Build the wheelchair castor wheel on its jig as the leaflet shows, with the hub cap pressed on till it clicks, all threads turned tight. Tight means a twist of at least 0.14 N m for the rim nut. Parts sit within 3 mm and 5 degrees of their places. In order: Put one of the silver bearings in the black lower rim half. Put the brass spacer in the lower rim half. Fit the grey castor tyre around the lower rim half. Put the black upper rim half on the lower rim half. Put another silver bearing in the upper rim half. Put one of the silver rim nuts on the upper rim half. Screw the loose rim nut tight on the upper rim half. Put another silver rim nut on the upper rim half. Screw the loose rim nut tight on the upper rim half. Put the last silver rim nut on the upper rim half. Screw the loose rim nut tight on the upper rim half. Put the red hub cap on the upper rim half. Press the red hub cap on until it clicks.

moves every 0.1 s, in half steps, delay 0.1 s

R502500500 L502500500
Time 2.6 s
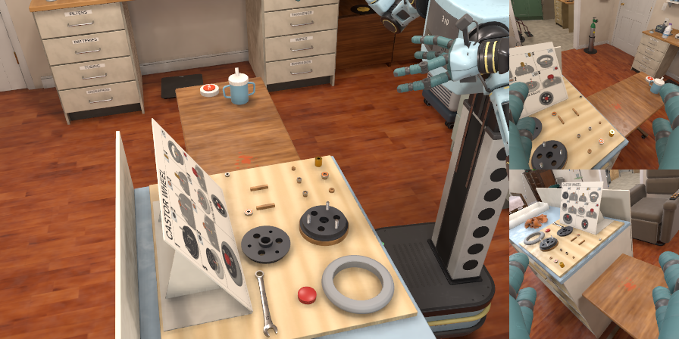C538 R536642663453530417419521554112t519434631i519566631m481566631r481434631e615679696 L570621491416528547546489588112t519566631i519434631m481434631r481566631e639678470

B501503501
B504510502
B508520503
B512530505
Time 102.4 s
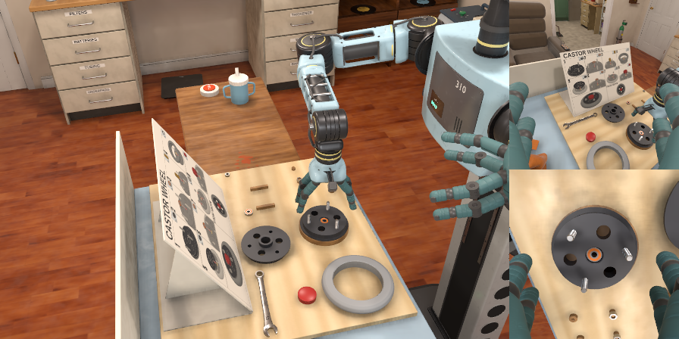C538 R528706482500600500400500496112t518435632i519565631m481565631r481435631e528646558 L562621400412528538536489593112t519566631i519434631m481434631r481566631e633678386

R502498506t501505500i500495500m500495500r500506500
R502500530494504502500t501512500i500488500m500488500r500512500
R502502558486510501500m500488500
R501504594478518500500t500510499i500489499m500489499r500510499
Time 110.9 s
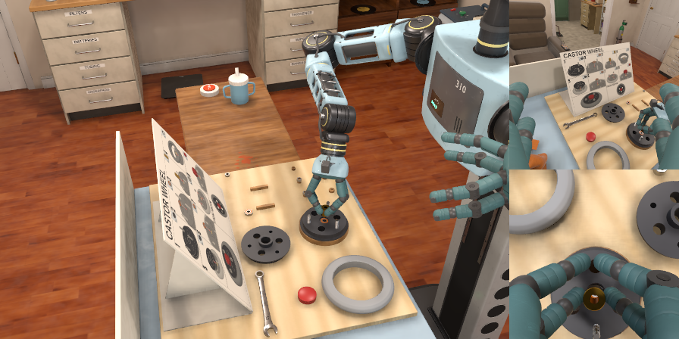C538 R527709478484586451405500531000t519491628i519506627m481516630r481484631e535655581 L562621400412528538536489593112t519566631i519434631m481434631r481566631e633678386

R502498504t500499501i500501500m500489496r500511496
R500498504t500494502i500508503m500497499r500503499
hold
Rt500499500i500501500m500491497r500509497
Rt500506498i500491496m500485494r500515494
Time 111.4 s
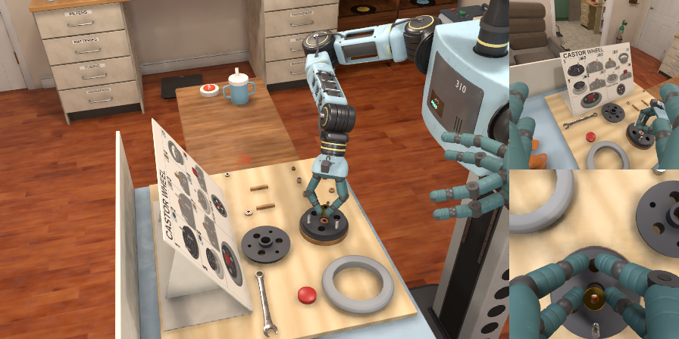C538 R527709478484586451405500531006t519487629i519510629m481517630r481483631e535655581 L562621400412528538536489593112t519566631i519434631m481434631r481566631e633678386

Rm500485494r500516494
hold
R502506502504500498500i500497499r500515494
R502520500508500497500t500496501i500506502m500494498r500506498
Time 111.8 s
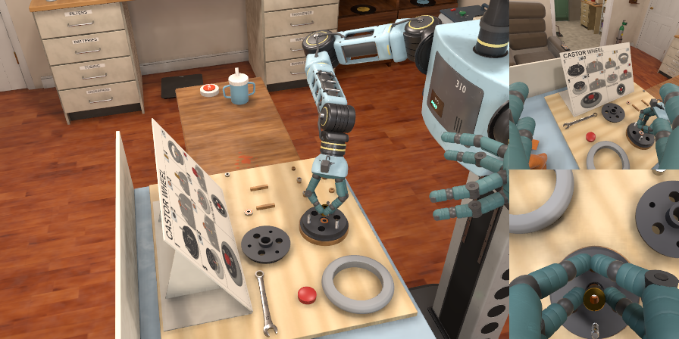C538 R527709478484586451405500531000t519491628i519504626m481516630r481484631e535655581 L562621400412528538536489593112t519566631i519434631m481434631r481566631e633678386

R500526500508498497500t500495502i500508503m500497499r500503499
R500524500
R502518500504500498500t500501500i500499500m500491497r500509497
R502514502t500506497i500491496m500485494r500515494
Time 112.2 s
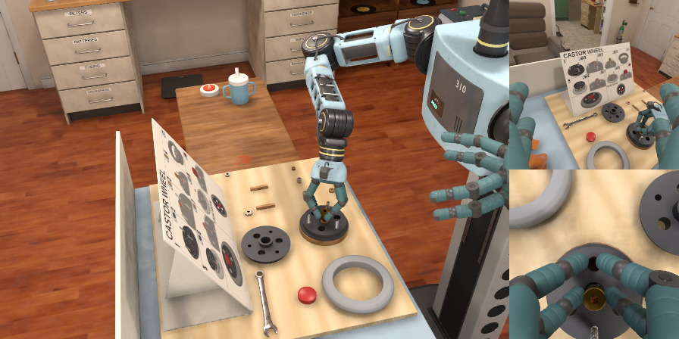C538 R527712478486588454405500530007t519487630i519510629m481517630r481483631e534656579 L562621400412528538536489593112t519566631i519434631m481434631r481566631e633678386

R502510502t500507497i500490496m500485494r500516494
Rt500504498r500515494
Ri500497499
Rt500496502i500505502m500495499r500506498
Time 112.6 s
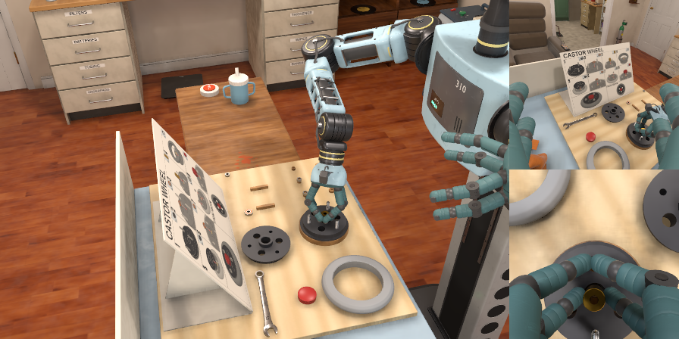C538 R527715478486588456405500531000t519492628i519504627m481516630r481484631e534657578 L562621400412528538536489593112t519566631i519434631m481434631r481566631e633678386

Rt500494503i500508503m500497500r500503499
Rt500495502
Rt500502499i500499499m500491497r500510496
Rt500509496i500488494m500482492r500519492
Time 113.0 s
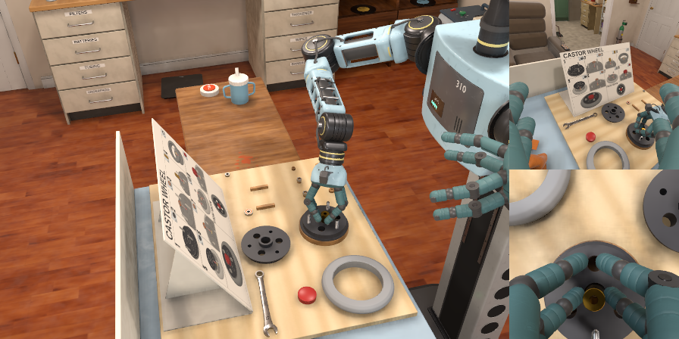C538 R527715478486588456405500531008t519487630i519510629m481517631r481483631e534657578 L562621400412528538536489593112t519566631i519434631m481434631r481566631e633678386

R502502502t500514493i500480489m500475487r500526487
R502504502t500510495i500484491m500475487r500526487
R502506502t500505498i500491496m500479491r500522490
R502508502t500498501i500501501m500489496r500512495
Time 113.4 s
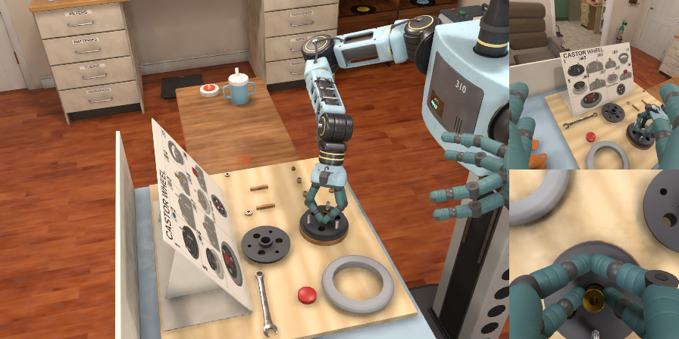C538 R527715478486588456405500531000t519493627i519504626m481515630r481484630e534657578 L562621400412528538536489593112t519566631i519434631m481434631r481566631e633678386

R502510504t500492503i500510504m500498500r500503499
R500510504
R500512504t500498501i500504501m500494498r500508498
Rt500508497i500489495m500483493r500518493
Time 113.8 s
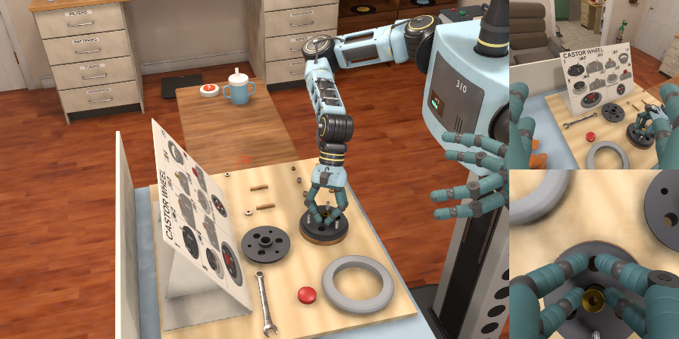C538 R527715478486588455405500531007t519486630i519510629m481516630r481483630e534657578 L562621400412528538536489593112t519566631i519434631m481434631r481566631e633678386

Rt500517492i500476487m500472486r500529485
Rt500518490i500474484m500467481r500534480
Rt500510494i500485490m500471485r500530484
Rt500503498i500494496m500480491r500521491
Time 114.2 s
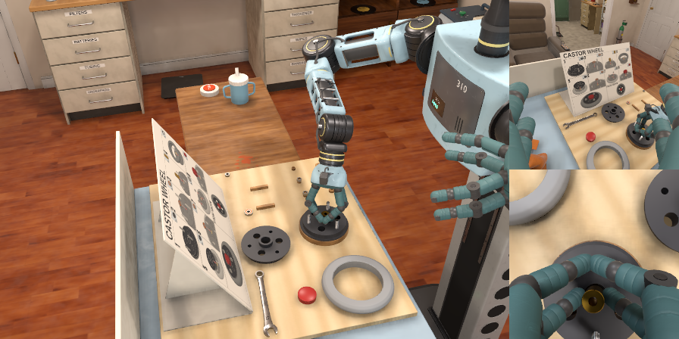C538 R527715478486588455405500531000t519493627i519503626m481515630r481484630e534657578 L562621400412528538536489593112t519566631i519434631m481434631r481566631e633678386

Rt500497501i500503501m500490497r500512496
Rt500492503i500512504m500498500r500503500
Rm500498500
R500512504498500498500t500499501i500503501m500492498r500509498
R498514504499500492500t500512495i500484492m500478490r500523490
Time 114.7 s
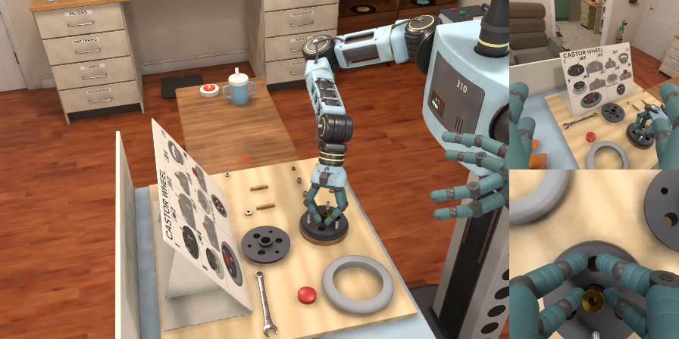C538 R527715478486588456405500531011t519485630i519512629m481516630r481484630e534657578 L562621400412528538536489593112t519566631i519434631m481434631r481566631e633678386

R496516504497500486500t500522488i500469480m500465479r500536478
R494516504497500484500t500521487i500470478m500461474r500540473
R494518504497500482500t500513492i500480486m500466480r500536478
R496520504497500482500t500507496i500488493m500475488r500529485
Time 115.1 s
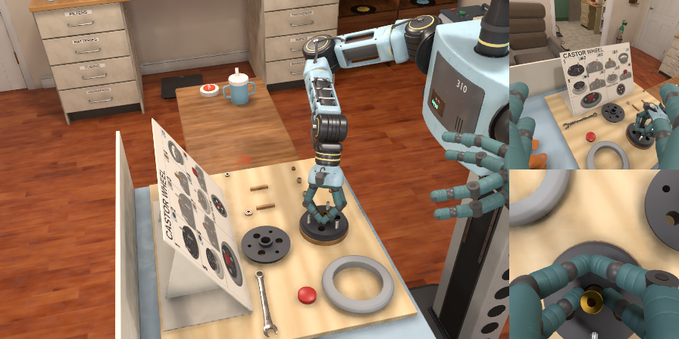C538 R527715478491589455405506531000t519493626i519503624m481513628r481484630e534657579 L562621400412528538536489593112t519566631i519434631m481434631r481566631e633678386

R496520504497500484500t500501499i500497498m500484494r500521491
Rt500495502i500506502m500493499r500512496
Rt500490504i500513505m500501503r500506499
Rt500492503m500502503
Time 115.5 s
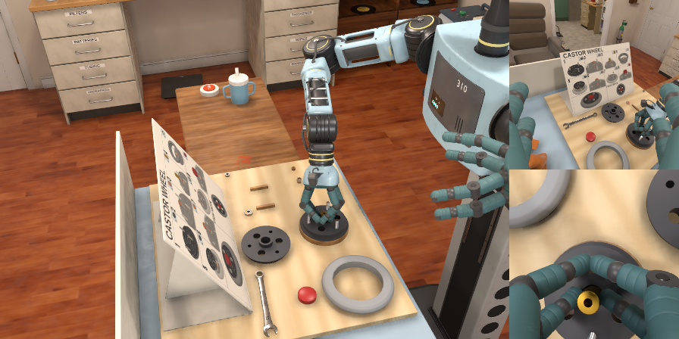C538 R526716478499589454406514530000t519489628i519506625m481511627r481480631e534657579 L562621400412528538536489593112t519566631i519434631m481434631r481566631e633678386

Rt500506497i500493496m500487496r500524490
Rt500521489i500472482m500472485r500540477
Rt500528482i500462469m500462472r500550462
Rt500520487i500472477m500463473r500549463
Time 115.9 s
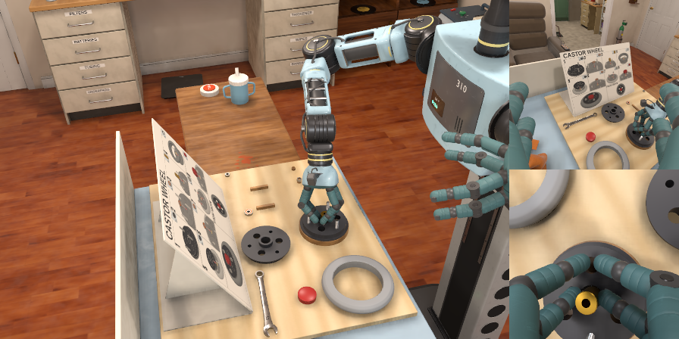C538 R525716478499589454406515530000t519493626i519503624m481510626r481480631e534657579 L562621400412528538536489593112t519566631i519434631m481434631r481566631e633678386

Rt500514491i500480485m500469480r500543471
Rt500508496i500487492m500476488r500536480
Rt500502499i500495497m500484494r500528487
Rt500497502i500504502m500492499r500519493
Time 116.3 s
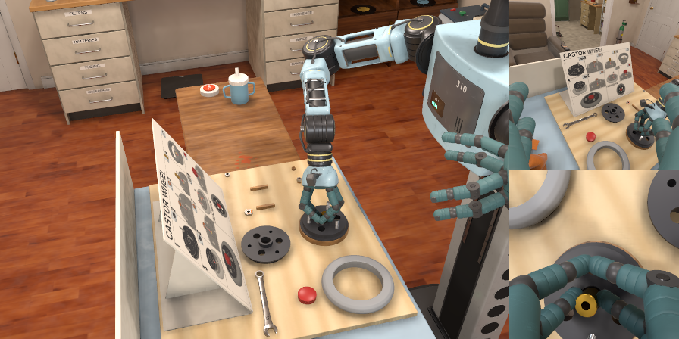C538 R526716478500588453406516530000t519492626i519502623m481509626r481481631e534658579 L562621400412528538536489593112t519566631i519434631m481434631r481566631e633678386

Rt500491504i500513506m500501503r500510498
Rt500490504i500514506m500504504r500507499
Rt500498500i500503501m500497501r500515495
Rt500515492i500480488m500480491r500534483
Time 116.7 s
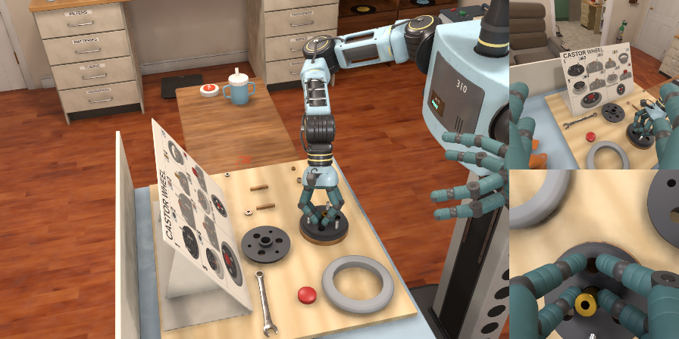C538 R526716478500588453406516530011t519484630i519512628m481509626r481479632e534658579 L562621400412528538536489593112t519566631i519434631m481434631r481566631e633678386

Rt500526485i500466475m500469480r500545470
R506512504502500504500t500517491i500476484m500474485r500540476
R508506505501500510500t500499501i500499500m500491497r500521491
R510500505501500516500t500484506i500520508m500510504r500501499
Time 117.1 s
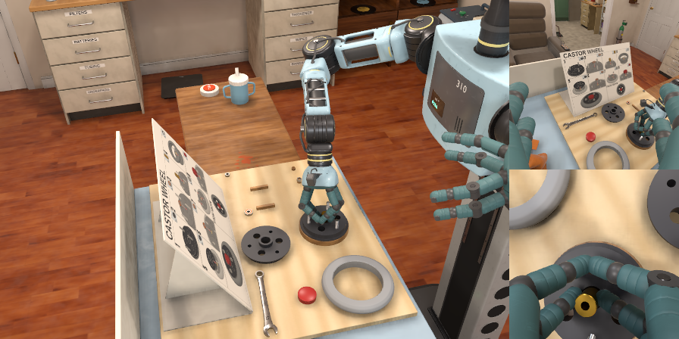C538 R526716477499589454406515530000t519493625i519502622m481509626r481481631e534658579 L562621400412528538536489593112t519566631i519434631m481434631r481566631e633678386

R510496505501500518500t500481506i500525508m500514505r500496500
R510494505501500518500t500485504i500521506m500516505r500495500e498492502
R510492503501500518500t500494501i500510502m500516504
R506488502501500514500t500499500m500513503r500498500
